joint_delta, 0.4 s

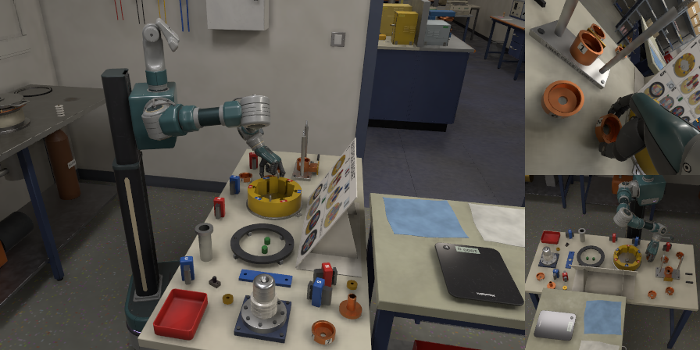R joints 102 21 -123 116 61 -89 125, 471 -64 820, -8 -17 -98, 88 -47 1, 51, tips 15 12 125, 24 78 125, 7 79 125, -10 40 62, -21 40 55. Torso joints 621. Base. Camera 220 -1532 1601, 13 88 -46, 99 -14 0

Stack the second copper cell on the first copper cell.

R518493524485526496468485t501520497i499489498m500489498r500500497l500500498 B500500500
